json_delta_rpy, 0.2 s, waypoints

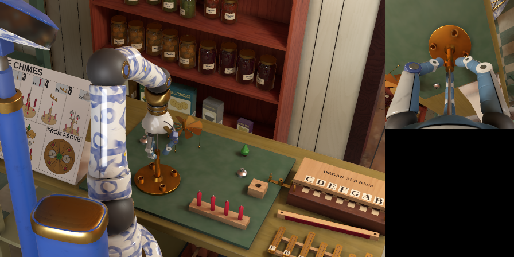R 458 -5 128, 0 0 -100, -28 96 0, 28, tips 0 -22 146, 19 11 146, -19 11 146. Base. Camera -922 -375 1246, 80 15 -59, 21 -98 4

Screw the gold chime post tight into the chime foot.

{"arm": {"position": {"x": -0.1, "y": -0.2, "z": 0.0}, "rotation": {"roll": 0.0, "pitch": 0.0, "yaw": 27.0}, "thumb": {"thumb_x": 0.0, "thumb_y": -0.1, "thumb_z": 0.0}, "index": {"index_x": -0.5, "index_y": 0.4, "index_z": 0.1}, "middle": {"middle_x": -0.3, "middle_y": 0.2, "middle_z": 0.1}}, "base": {"forward": -0.1, "left": 0.0, "turn_left": 0.0}}
